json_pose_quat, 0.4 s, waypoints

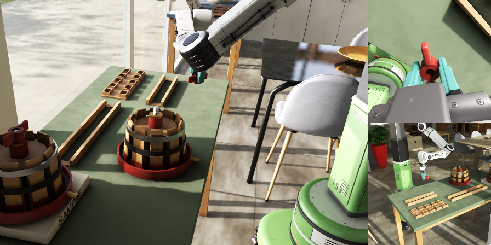R 534 -290 136, 0 0 -100, 45 -89 0, 34. Base. Camera 896 1100 692, -20 -86 -47, -98 19 7
{"arm": {"position": [0.534, -0.290, 0.136], "rotation": [0.002, 0.973, 0.231, 0.000], "gripper": 0.034}, "base": [0.000, 0.000, 0.000]}

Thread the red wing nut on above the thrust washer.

{"arm": {"position": [0.593, -0.192, 0.171], "rotation": [-0.002, 0.936, 0.352, 0.000], "gripper": 0.000}}
